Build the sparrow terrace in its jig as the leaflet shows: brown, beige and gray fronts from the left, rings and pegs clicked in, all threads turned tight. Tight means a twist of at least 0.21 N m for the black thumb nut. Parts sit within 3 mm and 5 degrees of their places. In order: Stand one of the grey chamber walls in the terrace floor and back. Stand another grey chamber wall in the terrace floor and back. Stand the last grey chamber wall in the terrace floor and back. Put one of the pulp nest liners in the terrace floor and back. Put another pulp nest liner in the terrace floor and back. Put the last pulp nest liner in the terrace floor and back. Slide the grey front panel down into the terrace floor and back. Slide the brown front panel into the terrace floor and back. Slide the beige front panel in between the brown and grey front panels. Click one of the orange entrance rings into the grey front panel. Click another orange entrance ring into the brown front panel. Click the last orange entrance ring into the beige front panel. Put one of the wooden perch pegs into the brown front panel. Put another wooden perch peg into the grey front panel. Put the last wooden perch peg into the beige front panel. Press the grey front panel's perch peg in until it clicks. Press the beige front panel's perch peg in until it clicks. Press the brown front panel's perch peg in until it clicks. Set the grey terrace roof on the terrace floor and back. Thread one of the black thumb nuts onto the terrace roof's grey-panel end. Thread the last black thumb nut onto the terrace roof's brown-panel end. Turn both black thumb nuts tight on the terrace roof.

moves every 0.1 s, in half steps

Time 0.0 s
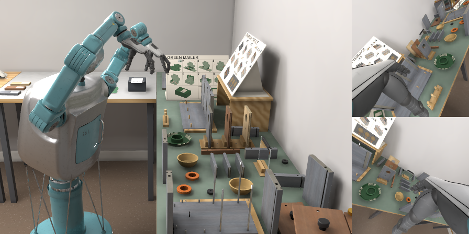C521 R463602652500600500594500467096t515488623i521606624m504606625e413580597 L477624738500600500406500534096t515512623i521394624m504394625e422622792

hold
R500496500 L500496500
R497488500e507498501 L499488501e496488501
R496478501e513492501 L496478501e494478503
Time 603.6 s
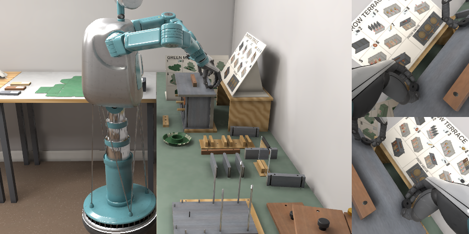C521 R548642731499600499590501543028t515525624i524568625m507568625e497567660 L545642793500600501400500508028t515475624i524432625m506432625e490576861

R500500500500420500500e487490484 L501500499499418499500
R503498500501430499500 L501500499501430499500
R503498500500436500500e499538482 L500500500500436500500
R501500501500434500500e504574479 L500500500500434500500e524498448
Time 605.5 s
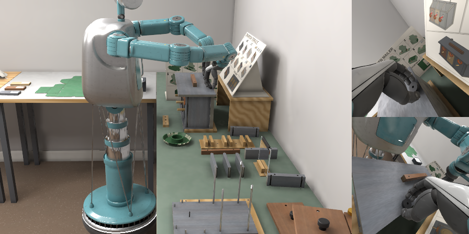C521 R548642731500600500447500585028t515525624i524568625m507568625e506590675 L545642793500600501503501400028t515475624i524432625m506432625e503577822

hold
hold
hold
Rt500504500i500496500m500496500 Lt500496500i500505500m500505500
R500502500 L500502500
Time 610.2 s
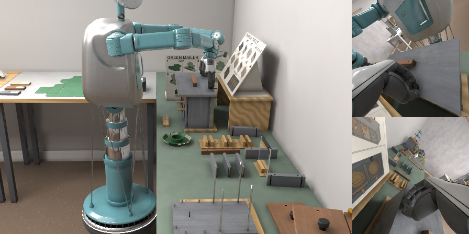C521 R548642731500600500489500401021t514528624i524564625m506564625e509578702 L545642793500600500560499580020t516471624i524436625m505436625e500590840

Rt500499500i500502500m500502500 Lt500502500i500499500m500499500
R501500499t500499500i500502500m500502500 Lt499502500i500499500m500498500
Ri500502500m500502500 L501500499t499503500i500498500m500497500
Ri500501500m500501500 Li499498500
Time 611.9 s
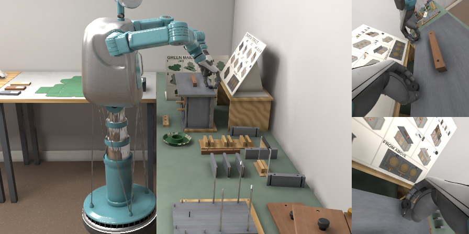C521 R548642731500600499591500458027t514525624i524566625m506567625e504567675 L546642793500600501444499583028t515475624i524432626m506432626e486580866

R501502499500426500500 L500500500499424501500e503474494
R500500500501424501500 L500500500500422500500
R500500500501422501500e473498445 L501498499500418497500
R501500499501418501500 L504498499499416499500
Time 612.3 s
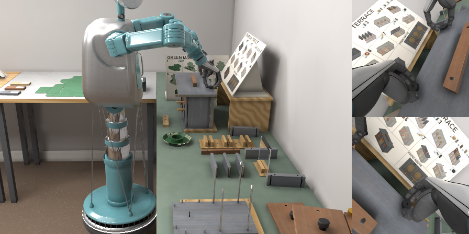C521 R548642731500600500598500518026t514526624i524566625m506567625e499567663 L545642793500600501406500534028t515475624i524432626m506432626e488577863

R501500499499414501500t500499500e477488466 L503498500499412499500e533496453
R501502499500418500500t501500500i500501500m500501500 L501500499499418499500
R501500499501428501500 L501500499501428499500
R501500501500434500500e499530484 L500500500500434500500
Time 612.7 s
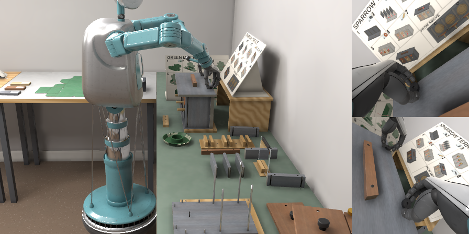C521 R548642731499600499572501569027t514525624i524567625m506568625e495566658 L546642793501600500403501477028t515475624i524432626m506432626e494577853

R501500501500436500500e503560483 L500500500500434500500
R500500500500430500500e507584487 L500500500500430500500
R500500500500422500500e511596500 L501502499500424500500
R500500500500414500500 L501502499500416500500e523508432
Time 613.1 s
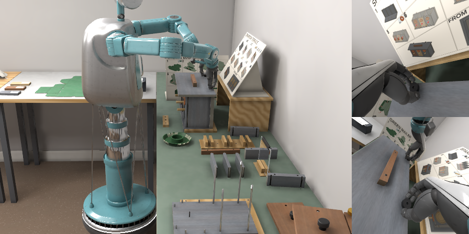C521 R548642731500600499531501595028t515525624i524567625m506568625e497582656 L546642793500600500427500432028t515475624i524432626m506432626e500579842

R500500500500400500500i500501500e531556557 L500500500500404500500e521496419
R499498501500394500500 L500498500501398499500e516486414
R497504500501408501500 L500500500501410499500e510490428
R501500501500432500500t500500501 L501498501500432500500e506490446
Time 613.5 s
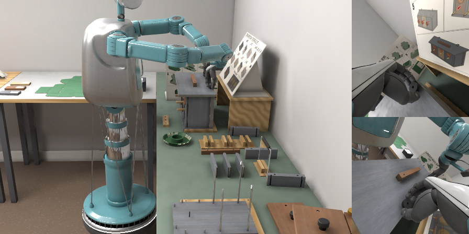C521 R548642731500600500462500593028t515525624i524568625m506568625e504590670 L546642792500600501487501401028t515475624i524432626m506432626e503578825

R500500500500462500500 L500500500500464500500
L500500500
hold
R500500500 L500500500
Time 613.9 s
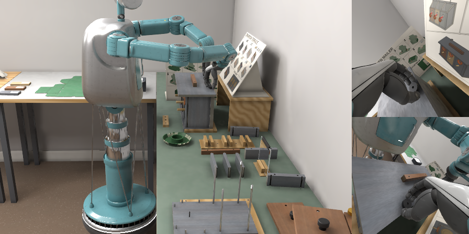C521 R548642731499600501447499585028t515525625i524568625m506568625e506591675 L546642793500600501503501400028t515475624i524432626m506432626e503577822

Rt500502500 Lt500499500i500502500m500502500
Rt500506500i500497501m500496501 Lt500495500i500506500m500505500
R500502500499500499500 Lm500505500
Rt500501500i500496500m500495500 Lt500501500i500506500m500506500
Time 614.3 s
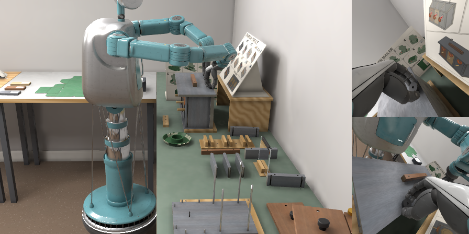C521 R548642731500600500448500585024t515528625i524567626m506566626e506590675 L546642793500600501502501400023t515473625i524436626m506435626e503577822

Ri500493499m500500499 Lt501493498i499504498m500504498
Rt501510498i499495499m500496499 Lt502481495i499509497m500508496
Rt502522494i499492498m499491497 L501502499t503470490i498512495m499512494
Rt503529490i498489496m499487495 Lt503471489i498513495
